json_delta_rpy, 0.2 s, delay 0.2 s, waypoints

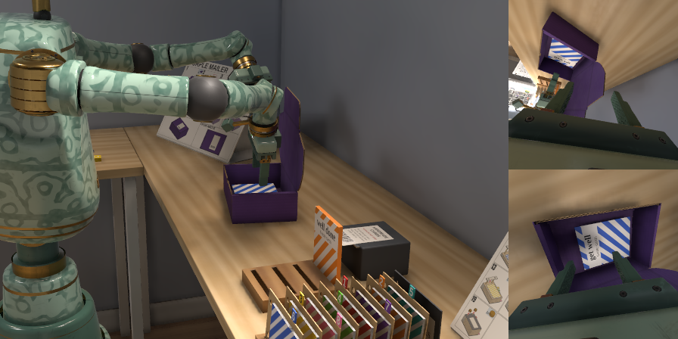R 547 -5 109, 3 30 -95, 1 95 30, 69. L 615 239 215, 23 -64 -73, 94 33 1, 70. Base. Camera 161 -1581 647, 22 92 -31, 97 -23 1

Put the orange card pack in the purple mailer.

{"right": {"position": {"x": 5.2, "y": -93.2, "z": 40.6}, "rotation": {"roll": -2.9, "pitch": -4.0, "yaw": 24.5}, "grip": 0.53}, "left": {"position": {"x": 0.4, "y": -1.1, "z": -0.5}, "rotation": {"roll": 0.2, "pitch": 0.4, "yaw": 0.2}}}
